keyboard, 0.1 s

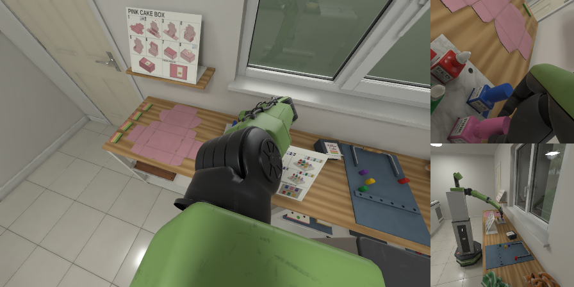R 194 715 647, 16 94 31, -93 4 36, 10, tips 16 29 124, 15 64 125, 7 45 63, -10 43 56. Base. Head -72 56. Camera 1585, 0 83 56, 100 0 0

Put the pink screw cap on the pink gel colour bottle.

> f2 e1 x10
